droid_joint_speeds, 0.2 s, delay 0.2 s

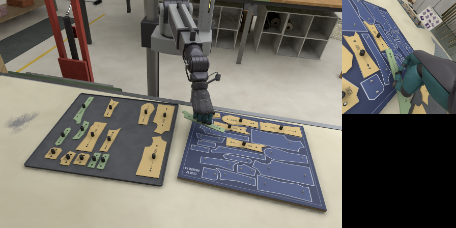R joints -16 86 93 2 -50 -5, 697 206 57, -1 -2 -100, 94 34 -1, 0, tips 18 35 104, 19 59 104, 7 32 73, -8 29 67, -17 30 59. Torso joints 599. Base. Camera 1451 154 685, -78 -8 -62, -14 99 4

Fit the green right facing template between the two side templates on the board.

[-0.12, -0.03, 0.083, 0.27, -0.03, -0.41, 1.00, 0.000, 0.000, 0.000, 0.000, 0.000, 0.000, 0.000, 0.000, 0.000, 0.000, 0.000, 0.000, 0.000, 0.000, 0.000, 0.000, 0.000, 0.000, 0.00]
